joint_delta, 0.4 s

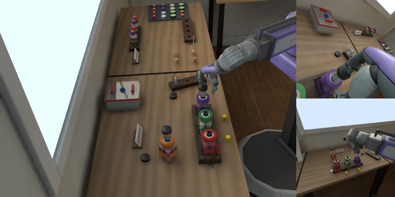R joints -20 99 45 -38 -100 88, 581 71 190, 0 -1 -100, 26 -96 1, 46, tips 15 17 122, 24 78 123, 6 77 122, -9 32 79, -18 32 70. Torso joints 685. Base. Camera 1130 1054 1071, -21 -74 -64, -93 34 -9

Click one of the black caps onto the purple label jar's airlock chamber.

R501489498508509507501t500500500i499500500m500501502r500499499l500500500 T499
